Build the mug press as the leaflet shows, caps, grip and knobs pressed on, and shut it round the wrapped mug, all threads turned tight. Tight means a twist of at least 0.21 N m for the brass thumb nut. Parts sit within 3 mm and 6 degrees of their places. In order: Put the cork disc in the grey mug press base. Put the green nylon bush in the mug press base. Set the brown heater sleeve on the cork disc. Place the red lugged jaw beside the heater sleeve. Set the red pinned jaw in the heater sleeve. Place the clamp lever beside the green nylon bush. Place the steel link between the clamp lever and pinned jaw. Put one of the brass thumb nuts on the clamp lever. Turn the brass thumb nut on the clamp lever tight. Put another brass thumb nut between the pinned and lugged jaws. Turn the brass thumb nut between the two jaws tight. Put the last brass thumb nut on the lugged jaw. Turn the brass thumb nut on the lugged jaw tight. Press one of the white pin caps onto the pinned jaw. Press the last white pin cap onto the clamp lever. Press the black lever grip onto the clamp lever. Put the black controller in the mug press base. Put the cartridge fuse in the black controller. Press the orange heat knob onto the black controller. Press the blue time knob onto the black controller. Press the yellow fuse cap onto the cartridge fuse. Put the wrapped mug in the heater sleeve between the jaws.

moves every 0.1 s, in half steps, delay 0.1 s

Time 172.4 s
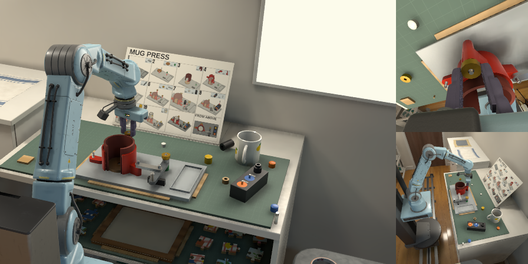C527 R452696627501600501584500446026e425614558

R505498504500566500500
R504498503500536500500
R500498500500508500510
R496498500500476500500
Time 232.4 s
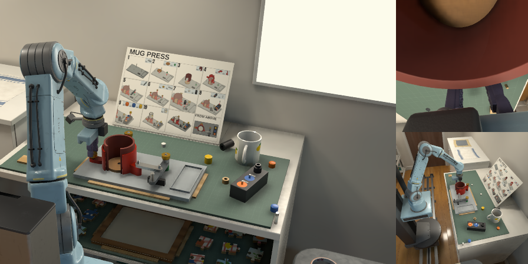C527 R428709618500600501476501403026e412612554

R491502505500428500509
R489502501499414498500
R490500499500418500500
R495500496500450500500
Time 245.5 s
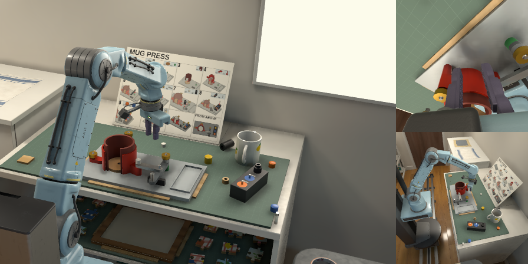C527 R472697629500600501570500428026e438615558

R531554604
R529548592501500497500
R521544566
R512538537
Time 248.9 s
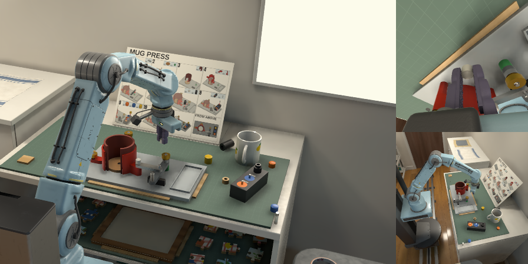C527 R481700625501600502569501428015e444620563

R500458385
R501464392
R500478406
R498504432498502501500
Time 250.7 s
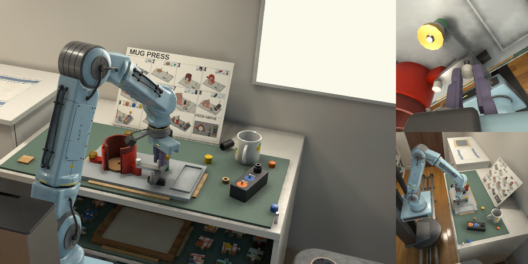C527 R480702593501600502569501427015e440606539

R500510500
R500510500
R500510500
R500512500
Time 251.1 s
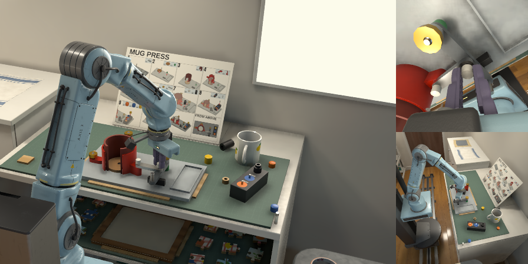C527 R480704593501600502569501427015e440606540

R500512500
R500516500
R500518500
R500500500
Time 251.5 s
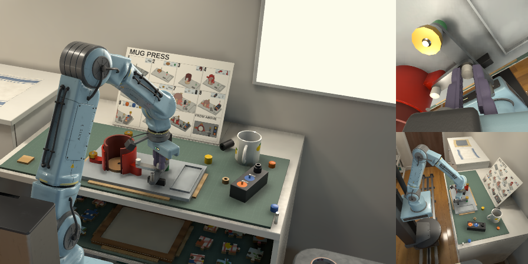C527 R480705593501600502569501427015e440606541

hold
hold
hold
hold
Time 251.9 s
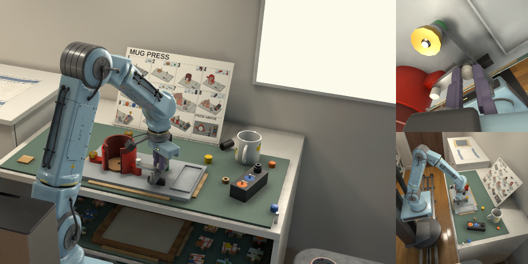C527 R480705593501600502569501427015e440607541

hold
R500496500
hold
hold
R500500500
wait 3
R500500500500500500510
R500500500500500500505
hold
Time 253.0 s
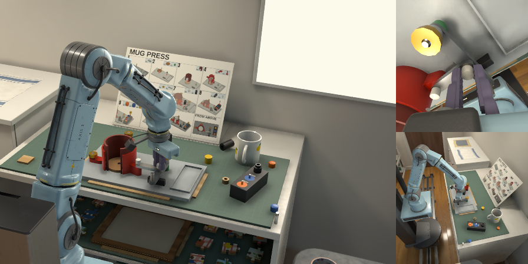C527 R480705593501600502569501427023e440606541

hold
R500498500
R498496501
R498488501
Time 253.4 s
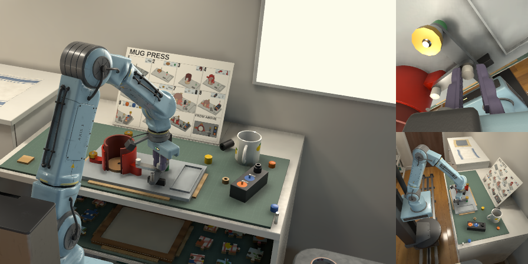C527 R480705593501600502569501427020e440606541

R499476503
R503464505
R511458515499500498500
R528464533500498496518
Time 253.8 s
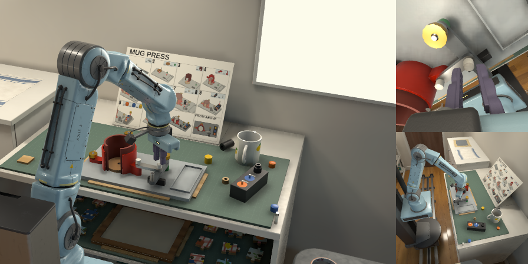C527 R481699594501600502569501427020e439606539

R552490560501498493500
R573510581501498490500
R581518590501498490500
R578516589501498490500
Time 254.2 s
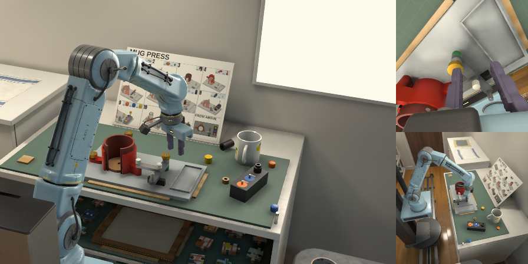C527 R493697608507600502570497428038e443610547

R578518589500498488500
R579518591502498487500
R579518591502498487500
R577516588502498487500
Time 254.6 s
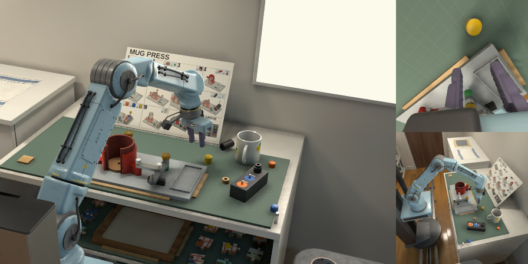C527 R512700630516599502570490429038e456628568

R568516581503498489500
R564514572502498492500
R551512558502498492500
R540510546
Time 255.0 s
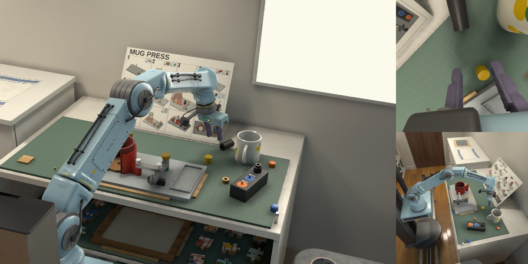C527 R526703645523597503570486430038e465647579

R532506537502498495500
R531508535502498495500
R521512529
R515520519501500497500
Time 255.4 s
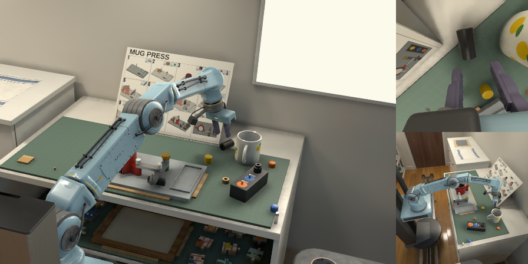C527 R531704652526597504570485430038e470660584

R510518510
hold
hold
hold
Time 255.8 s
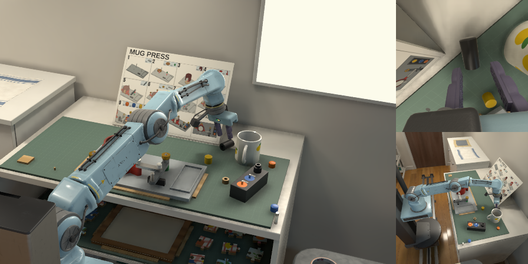C527 R533707654527596504570484430038e473668586

R500504500
R503516498
R508530498500502500500
R508540498
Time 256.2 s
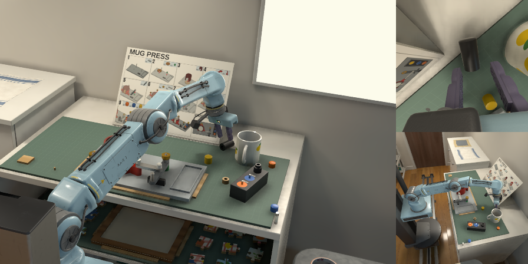C527 R533709654526596504570484430038e473668585

R503542498
R501532497
R501518497
hold
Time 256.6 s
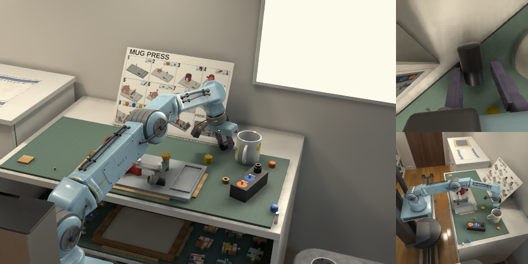C527 R534717653526596504569484430038e473668586

R502500499
hold
R502500499500500500462
R500500500
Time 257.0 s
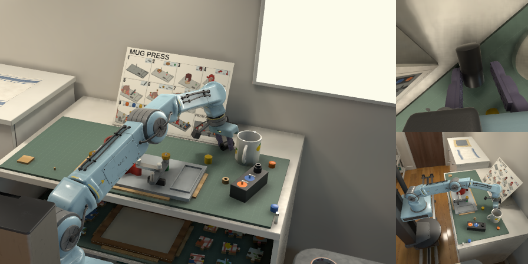C527 R535717653526596504569484430038e473668586

hold
hold
hold
hold
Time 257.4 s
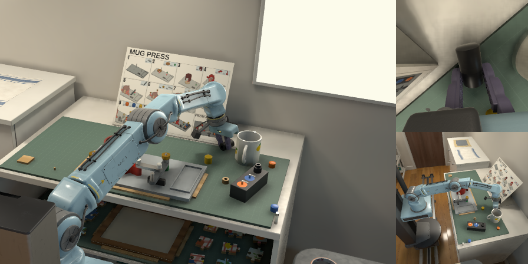C527 R535717653526596504569484430026e473668586

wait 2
R500482500
R497464499500498500500
R491460496500484500500
R481472490500468500500
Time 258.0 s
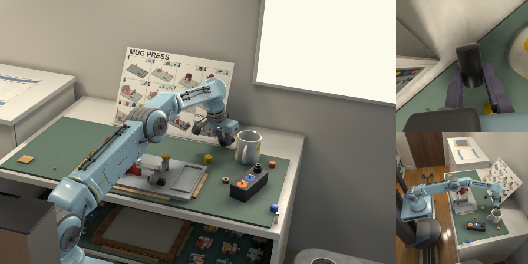C527 R534712653526596505571484431026e473667585

R471486484501452502500
R461498480501442502500
R460504479500438500500
R459504480500436500500
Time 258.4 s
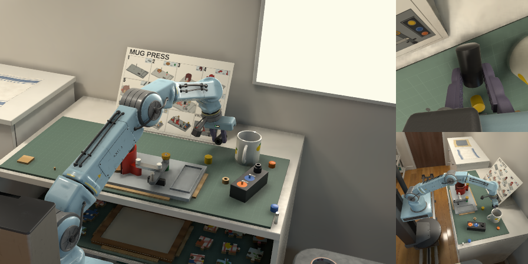C527 R527710649522597514591485462026e469650579

R459502480501436502500
R459502480501438502500
R458504478501436502500
R459504477500436500500
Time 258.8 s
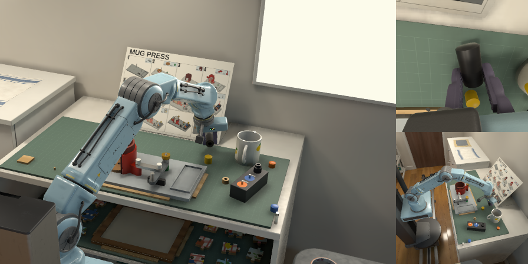C527 R517711644512597523598484516026e470637568

R459504477500436500500
R458502478501436502500
R461504480501442502500
R468504484501452502500
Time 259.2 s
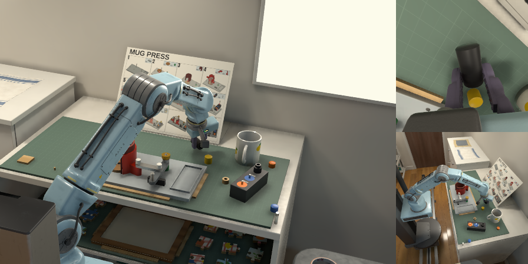C527 R509712640502597526583484554026e473634562

R480512488500468500500
R492518493500484500500
R496514497
hold
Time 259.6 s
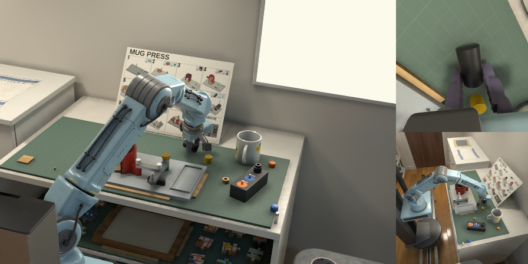C527 R505715638496597525569484570026e476633559

R500500500
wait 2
R500504500500498500500
R500508500
R500510500500498500500
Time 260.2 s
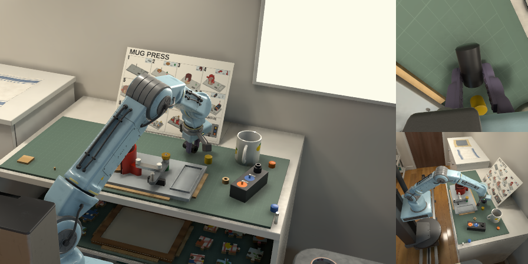C527 R505716638496597525569484570026e476633559

R500508500
R500506500
R500506500
R500506500
